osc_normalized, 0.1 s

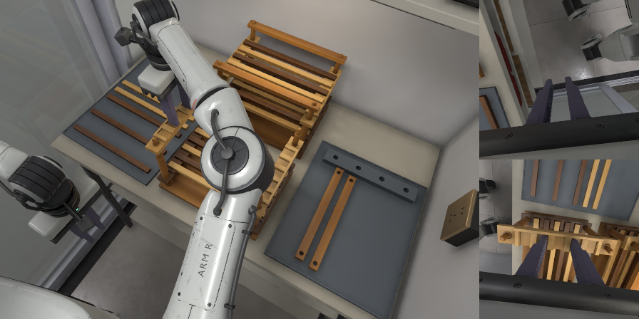R 582 -73 228, 4 -3 -100, 96 -28 5, 46. L 300 60 97, 0 0 -100, -95 32 0, 24. Base. Camera 128 -294 846, 50 8 -86, 22 -97 4

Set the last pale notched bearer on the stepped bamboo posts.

[0.000, 0.000, -0.016, 0.000, 0.000, 0.000, 0.44, 0.000, 0.000, 0.000, 0.000, 0.000, 0.000, 0.63, 0.000, 0.000, 0.000]
